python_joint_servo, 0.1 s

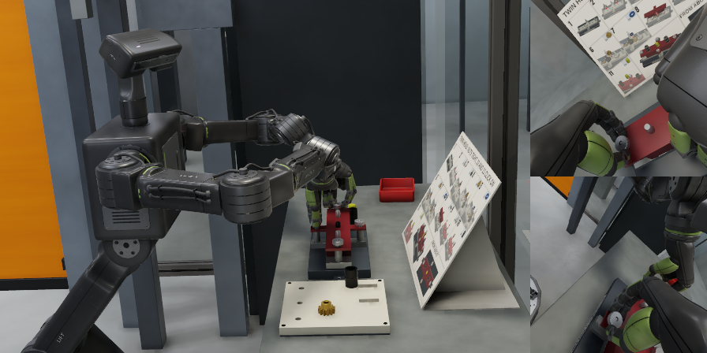R joints 91 30 -89 97 111 -59 -34, 435 4 88, 0 2 -100, -10 100 2, 16, tips 17 31 124, 24 62 125, 7 62 125, -10 43 56, -22 42 51. L joints 79 41 -74 118 50 -93 74, 485 127 90, 0 0 -100, -100 -5 0, 16, tips 14 -31 124, 24 -62 125, 6 -62 125, -10 -43 56, -22 -42 51. Torso joints 392. Base. Camera 525 -1689 703, -12 95 -28, 99 10 -7
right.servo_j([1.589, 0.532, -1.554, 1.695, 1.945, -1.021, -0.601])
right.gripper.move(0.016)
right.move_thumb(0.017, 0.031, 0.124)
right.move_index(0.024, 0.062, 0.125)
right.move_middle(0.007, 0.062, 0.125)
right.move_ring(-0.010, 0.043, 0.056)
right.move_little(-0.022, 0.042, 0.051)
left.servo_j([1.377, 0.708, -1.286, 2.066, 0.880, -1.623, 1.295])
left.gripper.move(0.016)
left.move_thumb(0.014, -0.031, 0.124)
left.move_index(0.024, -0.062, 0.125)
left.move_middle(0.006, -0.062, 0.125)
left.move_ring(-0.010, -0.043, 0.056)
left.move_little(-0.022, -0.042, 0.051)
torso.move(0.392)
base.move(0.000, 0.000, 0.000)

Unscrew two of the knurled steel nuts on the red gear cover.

right.servo_j([1.599, 0.524, -1.560, 1.691, 1.939, -1.027, -0.581])
right.gripper.move(0.003)
right.move_thumb(0.017, 0.032, 0.124)
right.move_index(0.024, 0.061, 0.125)
right.move_middle(0.007, 0.061, 0.125)
right.move_ring(-0.011, 0.044, 0.055)
left.servo_j([1.377, 0.712, -1.282, 2.068, 0.885, -1.619, 1.285])
left.gripper.move(0.003)
left.move_thumb(0.014, -0.032, 0.124)
left.move_index(0.024, -0.061, 0.125)
left.move_middle(0.006, -0.061, 0.125)
left.move_ring(-0.010, -0.042, 0.056)
left.move_little(-0.021, -0.041, 0.052)
